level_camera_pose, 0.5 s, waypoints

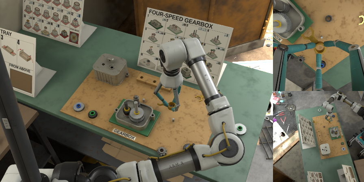R 71 1019 769, 0 100 0, 98 0 -18, 26, tips 0 -16 198, 19 11 199, -18 11 199. Base. Camera 1157, -5 77 64, 100 7 0
R518755442500600500598500482026t500500500i500500500m500500500 B500500500

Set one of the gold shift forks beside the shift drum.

R507749447500600500584500554011t500516495i474487490m524487491
